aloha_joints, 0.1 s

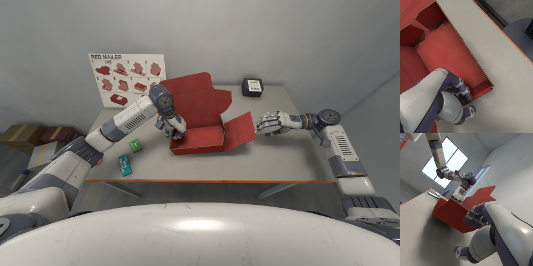R joints 11 45 -2 85 122 -88 -83, 460 -288 918, 7 65 -76, 7 75 65, 52, tips 15 13 125, 21 80 126, 4 80 125, -12 81 122, -28 83 109. L joints 48 31 -55 102 63 -99 -32, 463 133 867, -4 46 -89, 1 89 46, 10, tips 15 -28 125, 20 -51 120, 4 -55 119, -12 -67 121, -28 -69 109. Torso joints 706. Base. Head 0 56. Camera 117 -1 1405, 56 0 -83, 0 -100 0
[0.830, 0.534, -0.955, 1.789, 1.108, -1.725, -0.557, 0.10, 0.015, -0.028, 0.125, 0.020, -0.051, 0.120, 0.004, -0.055, 0.119, -0.012, -0.067, 0.121, -0.028, -0.069, 0.109, 0.199, 0.786, -0.028, 1.479, 2.132, -1.537, -1.452, 0.54, 0.015, 0.013, 0.125, 0.021, 0.080, 0.126, 0.004, 0.080, 0.125, -0.012, 0.081, 0.122, -0.028, 0.083, 0.109, 0.706, 0.000, 0.000, 0.000, 0.000, 0.976]

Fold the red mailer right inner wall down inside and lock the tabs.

[0.818, 0.530, -0.966, 1.757, 1.104, -1.709, -0.578, 0.44, 0.015, -0.027, 0.125, 0.022, -0.088, 0.127, 0.003, -0.084, 0.129, -0.012, -0.067, 0.121, -0.028, -0.068, 0.109, 0.216, 0.783, -0.040, 1.469, 2.124, -1.539, -1.445, 0.55, 0.015, 0.013, 0.124, 0.022, 0.080, 0.125, 0.004, 0.080, 0.125, -0.012, 0.081, 0.122, -0.028, 0.083, 0.109, 0.704, 0.000, 0.000, 0.000, -0.002, 0.976]
